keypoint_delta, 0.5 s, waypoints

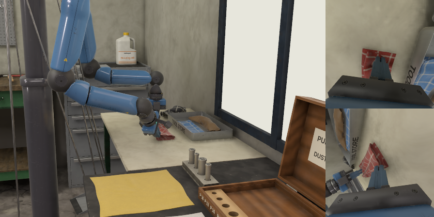R -20 459 1490, 24 68 70, -22 73 -64, 2. L -29 472 1719, 0 100 0, 99 0 13, 3. Base. Camera 1289, 0 23 97, 100 -1 0

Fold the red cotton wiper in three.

R500500500499503497501497503 L504502500497500500506500501 B500500500
